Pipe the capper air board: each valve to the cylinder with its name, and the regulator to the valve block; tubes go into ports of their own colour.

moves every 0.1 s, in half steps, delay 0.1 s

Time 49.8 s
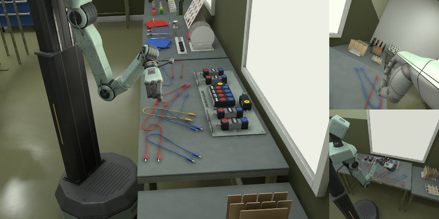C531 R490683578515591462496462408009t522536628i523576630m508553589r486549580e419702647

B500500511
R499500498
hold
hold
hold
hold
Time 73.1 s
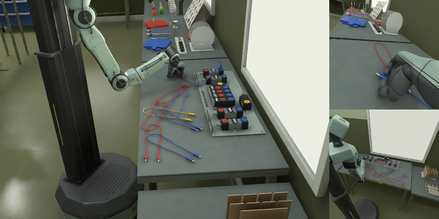C531 R505727739474595519560500580006t522538628i524575630m508552589r487549580e430699669

Ri501495500
Rt500502501i500495500
Rt500502501i500495500
Rt500503501i500495500
Rt500500499i500499499
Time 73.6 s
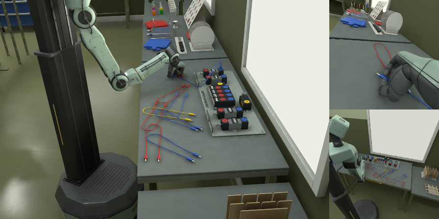C531 R505727739475595520560500580001t522540628i524568631m508552589r487549580e430699669

Rt500503499i501496498m500500498r500500498
Rt500506498i501494497m500500496r500500496
R499502498i501493497
R499496498m500500496r500500496
R501488497t501506498m500500496r500500497
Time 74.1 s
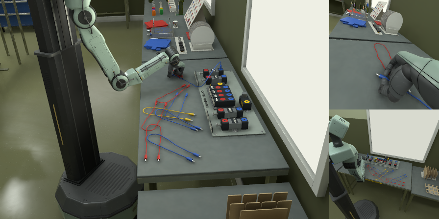C531 R505727739474595519560500580000t522541628i525567630m508552586r487549576e430699669

R508478494t501504498i501496498r500500497
R514472488t501503499i501497499m500500496r500501497
R520470486r500501497
R520472486m500501498
R512484492
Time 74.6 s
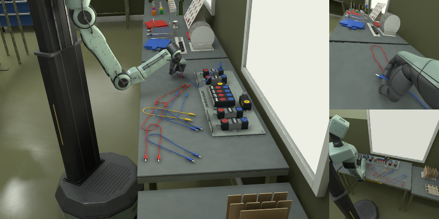C531 R509721737474595519560500580000t522541628i525567631m508552580r487550571e433697669

hold
hold
hold
R509478491i500496498m500500501r500500501
R522450482t501506498i500494497
R534426474500500496500t501508497i501492496m500500499r500501499
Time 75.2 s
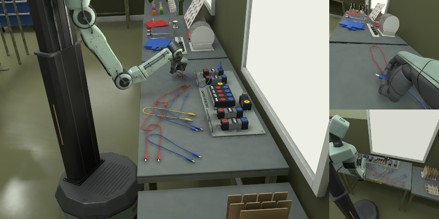C531 R511716735474595519560500580000t522541628i525567631m508553580r487550571e438695670

R537410467498502492500m500500497r500501498
R540402464497504490500r500501497
R541402466496504488500t502509496i502491495m500501498
R544406464495504487500t502511495i502489494m500501498
R546408463495504487500t502513494i502488493r500501499
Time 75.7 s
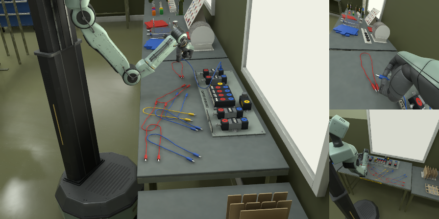C531 R521693727482597519562496579000t521542628i525566631m508554577r487551568e449690670

R547410460495504485500t502512495i502489494
R551414458494504483500t502507497i501493496
R557418453493504481500
R561424449493506481500
R566436444493506481500
